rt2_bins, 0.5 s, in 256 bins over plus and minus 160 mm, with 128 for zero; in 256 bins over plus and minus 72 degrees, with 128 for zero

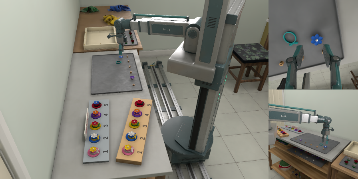R 614 -14 70, 0 0 -100, 30 -95 -1, 45. Base. Camera -261 1426 944, 38 -71 -59, -89 -46 0

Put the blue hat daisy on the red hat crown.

0 130 126 116 128 128 128 136 128 128 128
